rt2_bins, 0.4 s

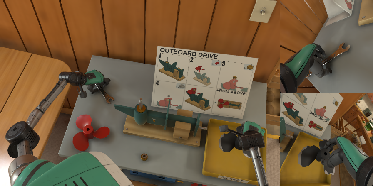R 597 -336 156, -1 0 -100, 100 -2 -1, 38, tips 15 19 124, 24 74 125, 6 71 125, -10 43 56, -22 42 51. L 644 343 1, 12 -9 -99, -82 56 -14, 15, tips 18 -26 106, 17 -68 108, 7 -43 74, -10 -40 66, -22 -39 60. Base. Camera -72 -208 1417, 47 22 -86, 42 -91 -1

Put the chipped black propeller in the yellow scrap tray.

0 128 128 76 128 128 128 193 128 128 128 128 128 128 128 128 128 128 128 128 128 128 128 128 128 128 128 128 128 216 128 128 128 128 128 128 128 128 128 128 128 128 128 128 128 128 128 128
